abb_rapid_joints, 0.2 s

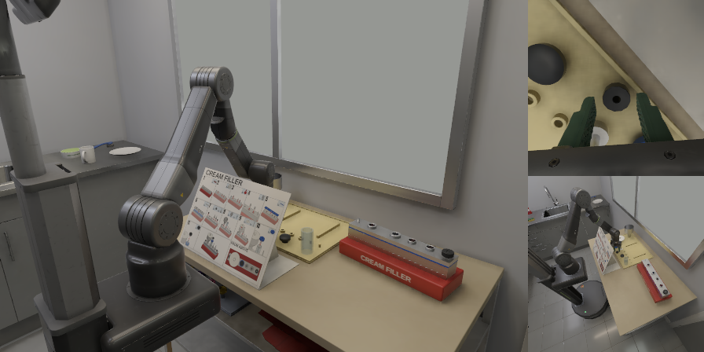R joints -19 51 92 0 38 145, 538 98 47, 0 0 -100, -82 58 0, 42. Torso joints 545. Base. Camera -298 -807 665, 65 70 -32, 73 -69 -2
MoveAbsJ [-19.4,50.7,91.6,-0.2,37.6,144.8], vmax, fine, tool0;
g_MoveTo 42.2;
Set_torso [544.7];
Set_base [0.0,0.0,0.0];

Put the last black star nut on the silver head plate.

MoveAbsJ [-19.4,52.1,91.6,-0.2,36.3,145.3], vmax, fine, tool0;
Set_base [0.0,-0.2,0.0];
